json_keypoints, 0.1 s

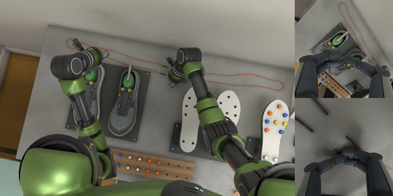R 452 -49 2, 3 -22 -97, 69 -70 18, 0, tips 0 -4 128, 12 5 131, -12 4 130. L 416 299 263, 8 9 -99, 67 -74 -2, 10, tips 0 14 129, 12 -13 131, -12 -13 131. Base. Camera 160 50 1452, 13 3 -99, 12 -99 -1
{"right": {"points": [448.9, -22.1, 118.7, 445.2, -41.6, -0.1, 459.0, -55.6, 3.4], "thumb": [0.0, -4.4, 128.3], "index": [11.5, 4.9, 131.0], "middle": [-11.5, 4.0, 130.1]}, "left": {"points": [407.1, 287.3, 382.5, 426.6, 287.4, 263.1, 406.3, 310.0, 263.6], "thumb": [0.0, 14.3, 129.2], "index": [11.5, -13.2, 130.6], "middle": [-11.5, -13.2, 130.6]}, "base": [0.0, 0.0, 0.000]}

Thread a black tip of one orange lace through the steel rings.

{"right": {"points": [448.8, -22.3, 128.5, 445.1, -41.8, 9.7, 459.0, -55.8, 13.3], "thumb": [0.0, -2.8, 127.8], "index": [11.5, 2.0, 128.8], "middle": [-11.5, 2.5, 128.6]}, "left": {"points": [407.1, 287.2, 382.5, 426.8, 287.1, 263.1, 406.2, 310.1, 263.7], "thumb": [0.0, 14.5, 129.3], "index": [11.5, -13.5, 130.8], "middle": [-11.5, -13.5, 130.8]}}
